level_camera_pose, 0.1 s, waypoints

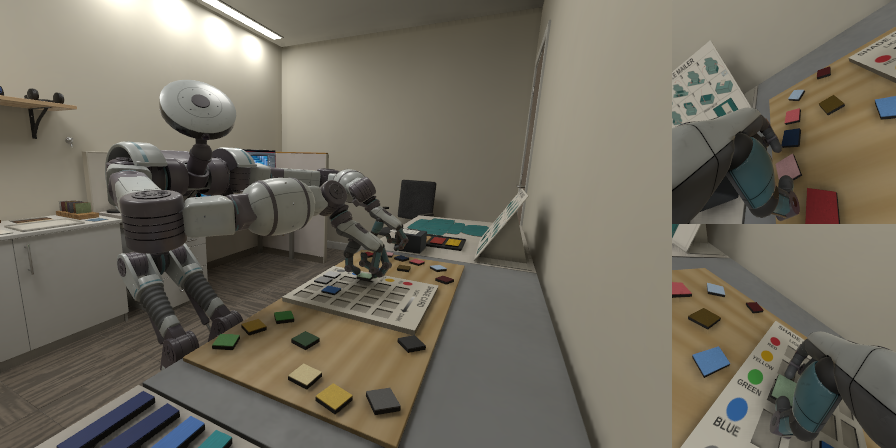R 95 330 899, 0 100 0, 89 0 -45, 19, tips 25 30 134, 26 84 135, 8 56 79. L 209 334 1217, 0 100 0, -95 0 31, 27, tips 24 -25 134, 25 -91 135, 9 -54 93. Base. Camera 368, 1 19 98, 100 -3 0
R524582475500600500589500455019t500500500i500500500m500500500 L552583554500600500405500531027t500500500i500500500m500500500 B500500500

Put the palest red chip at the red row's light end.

R524583474500600501589500455004t500506498i501494498 L552584554500600500405500531027
